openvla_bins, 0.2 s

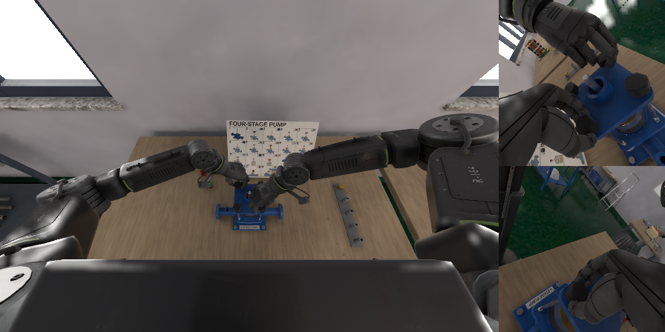R 44 141 574, 2 53 85, -93 31 -17, 21, tips 11 24 104, 20 57 105, 5 56 105, -8 34 52, -17 33 47. L -45 69 621, -1 53 85, -100 1 -2, 20, tips 13 -24 104, 20 -58 105, 5 -57 105, -8 -34 53, -18 -33 48. Base. Head 0 57. Camera 1589, 0 -54 -84

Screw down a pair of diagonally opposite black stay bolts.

128 128 128 128 169 193 18 128 126 129 128 128 128 128 128 128 128 128 127 128 128 127 129 128 128 127 169 193 17 128 131 130 128 127 129 128 127 129 128 128 127 129 127 127 128 128 128 128 128
